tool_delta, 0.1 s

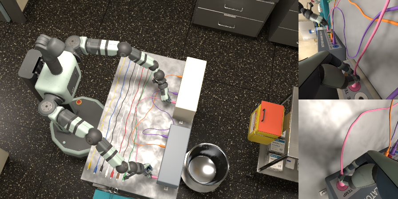R 58 1976 318, 60 60 -53, 18 54 82, 0, tips 15 31 104, 14 46 106, 6 37 56, -9 35 50. L 186 1972 804, 63 76 -16, 24 0 97, 0, tips 17 -29 105, 14 -45 106, 6 -37 56, -8 -35 50. Base. Camera 2026, 2 92 38, 100 -2 0

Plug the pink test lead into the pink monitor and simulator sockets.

R488500509501498500500t498507498i501493498m500500500r500500500 L488503510499498499501t496491497i500505497m500500500r500500500 B500500500
